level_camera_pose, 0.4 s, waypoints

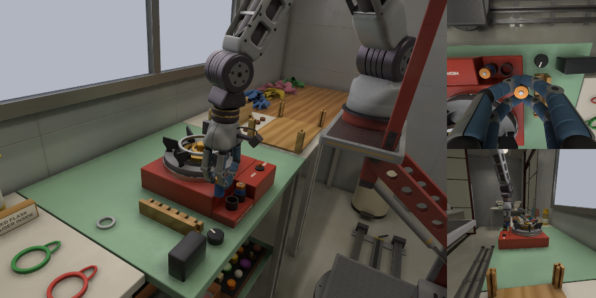R 16 360 588, -1 100 -1, -51 -1 -86, 0, tips 19 -6 146, 18 5 147, -18 5 146, -18 -6 146. Base. Camera 486, 3 43 90, 100 -6 0
R504590397499600499449499414000t500500500i500500500m500500500r500500500 B500500500

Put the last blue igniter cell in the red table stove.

R512594403499600499449499414000t500510496i500485492m500487494r500513494
